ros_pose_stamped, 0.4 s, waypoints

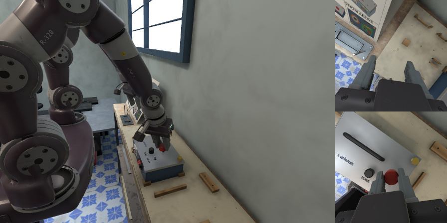R 390 -65 987, 28 19 -94, 70 -71 7, 29. L 374 331 1009, 29 13 -95, 42 -91 0, 60. Base. Camera 196 -556 1336, 36 85 -38, 93 -37 5
right_pose: {position: {x: 0.3903, y: -0.0651, z: 0.9873}, orientation: {x: -0.909, y: -0.381, z: -0.169, w: 0.033}}
right_gripper: {position: 0.0287}
left_pose: {position: {x: 0.3736, y: 0.3308, z: 1.0091}, orientation: {x: -0.965, y: -0.210, z: -0.155, w: 0.034}}
left_gripper: {position: 0.0597}
base: {forward: 0.0000, left: 0.0000, turn_left: 0.000}

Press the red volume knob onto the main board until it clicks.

right_pose: {position: {x: 0.3616, y: -0.0609, z: 0.9753}, orientation: {x: -0.880, y: -0.440, z: -0.162, w: 0.075}}
right_gripper: {position: 0.0015}
left_pose: {position: {x: 0.3735, y: 0.3307, z: 1.0093}, orientation: {x: -0.965, y: -0.210, z: -0.156, w: 0.034}}
